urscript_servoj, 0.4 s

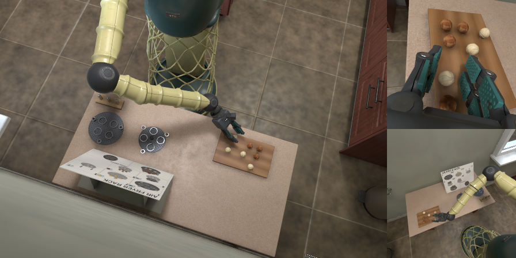R joints 88 -2 57 103 14 37 93, 577 384 63, 35 70 -62, 89 -45 -1, 42. Torso joints 811. Camera 1051 211 1442, -32 -3 -95, -18 98 3
servoj([1.5358, -0.0278, 1.0029, 1.7964, 0.2410, 0.6455, 1.6178])
rq_move(160)
set_torso([0.811])

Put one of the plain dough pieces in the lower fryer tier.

servoj([1.5102, -0.0248, 0.9979, 1.7846, 0.2179, 0.6443, 1.6169])
